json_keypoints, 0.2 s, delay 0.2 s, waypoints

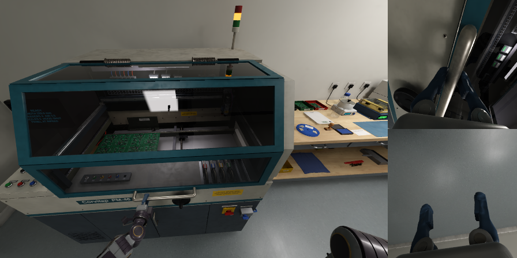R 204 -307 76, 0 0 -100, 0 -100 0, 72. L 615 210 134, 97 -3 -25, 25 0 97, 13. Base. Head -5 38. Camera 246 -7 874, 78 -6 -62, -8 -100 0
{"right": {"points": [204.3, -306.7, 196.2, 204.3, -260.7, 76.2, 204.3, -352.7, 76.2]}, "left": {"points": [498.8, 212.7, 163.6, 619.1, 209.6, 149.7, 610.9, 209.7, 117.8]}, "base": [0.0, 0.0, 0.000], "head": [-0.081, 0.669]}

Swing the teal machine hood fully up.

{"right": {"points": [204.2, -306.3, 196.3, 204.3, -260.4, 76.3, 204.2, -352.4, 76.3]}, "left": {"points": [437.1, 227.9, 220.3, 557.5, 214.4, 219.8, 553.0, 214.6, 187.6]}, "base": [0.1, 0.3, -0.001]}
